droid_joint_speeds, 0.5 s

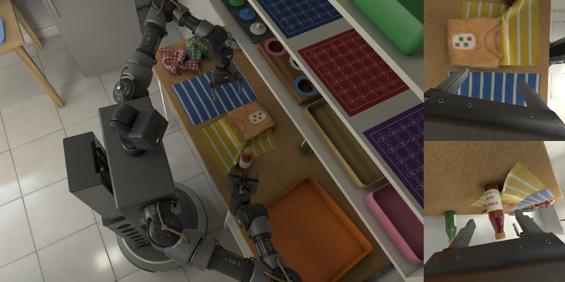R joints 87 46 -106 142 -22 -37 -84, 423 -72 964, 41 71 -58, -86 50 0, 87. L joints 119 55 -123 118 -54 17 62, 474 290 984, 7 -37 -93, -100 4 -9, 110. Torso joints 712. Base. Camera 129 -456 2175, 15 41 -90, 95 -30 2

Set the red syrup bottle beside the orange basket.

[-0.11, -0.12, 0.03, -0.11, 0.06, -0.06, -0.09, 0.25, 0.00, 0.00, 0.00, 0.00, 0.00, 0.00, 0.00, 0.00, 0.000, 0.000, 0.000, 0.000]
